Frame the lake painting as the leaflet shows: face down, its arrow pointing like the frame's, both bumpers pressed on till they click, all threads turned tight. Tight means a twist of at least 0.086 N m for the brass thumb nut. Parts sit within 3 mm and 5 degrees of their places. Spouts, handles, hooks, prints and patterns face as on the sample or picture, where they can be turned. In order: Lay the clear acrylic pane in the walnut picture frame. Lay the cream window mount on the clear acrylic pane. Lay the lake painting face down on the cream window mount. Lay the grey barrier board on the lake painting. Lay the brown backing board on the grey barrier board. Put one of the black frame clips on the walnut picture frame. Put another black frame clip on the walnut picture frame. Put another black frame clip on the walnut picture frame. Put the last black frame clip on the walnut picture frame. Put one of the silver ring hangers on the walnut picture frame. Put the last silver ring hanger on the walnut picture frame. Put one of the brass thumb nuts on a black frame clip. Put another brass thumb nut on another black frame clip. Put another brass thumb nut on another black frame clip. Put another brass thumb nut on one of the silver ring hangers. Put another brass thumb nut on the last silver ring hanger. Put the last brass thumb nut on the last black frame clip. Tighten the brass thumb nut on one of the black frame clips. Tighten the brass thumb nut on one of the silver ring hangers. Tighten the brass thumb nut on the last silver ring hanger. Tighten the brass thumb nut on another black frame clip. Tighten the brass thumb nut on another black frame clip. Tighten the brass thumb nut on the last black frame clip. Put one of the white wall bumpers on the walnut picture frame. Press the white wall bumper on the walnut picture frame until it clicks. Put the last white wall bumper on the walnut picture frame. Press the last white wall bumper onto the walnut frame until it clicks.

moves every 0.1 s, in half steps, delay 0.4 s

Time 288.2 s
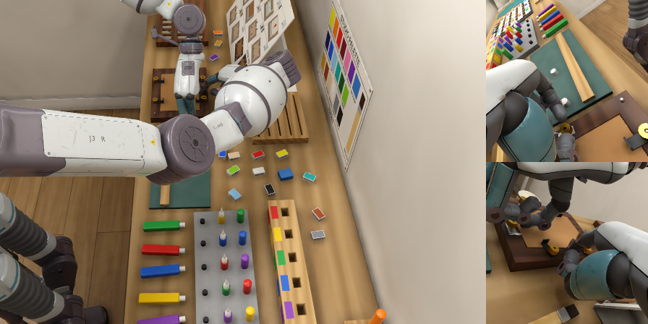C549 R496742516483598513425478563000t544596617i540637649m507550580e474670403 L467740500500600498494502600009t524463633i526421635m509446593e380632565

L480504510
Ri496469507 L481506512
L485506509i501506499
L494506487i501507498
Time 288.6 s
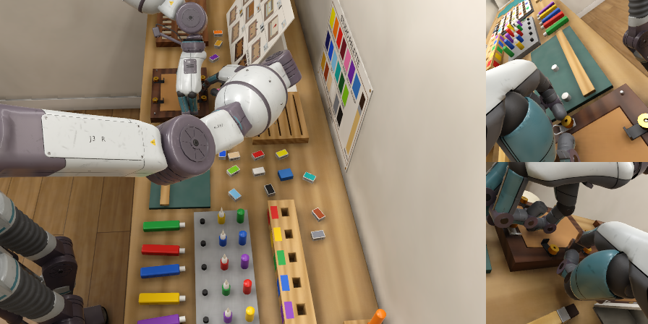C549 R496742516483598513425478563000t544596617i540637649m507550580e474670403 L467739502500600498494502600010t524463633i526418636m509446593e378632565

L506506464i501507498
L515506467i500502499
L518504487i500499500
Ri497469506 L518502498i500498500
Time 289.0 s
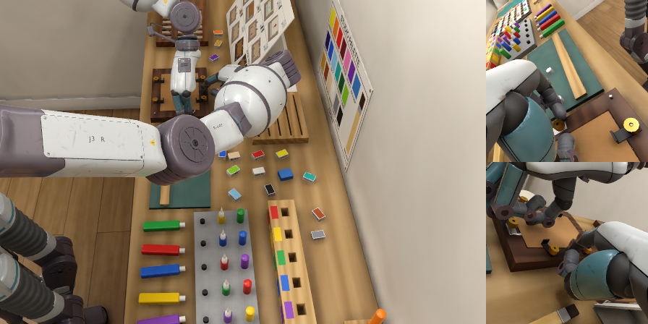C549 R496742516483598513425478563000t544596617i540637649m507550580e474670403 L463739503500600498493502600010t524463633i526419636m509446593e376632566

L519502500t498498500
L519504500t497497500
L517504501i500499500
Ri497471506 L513504518t497496499
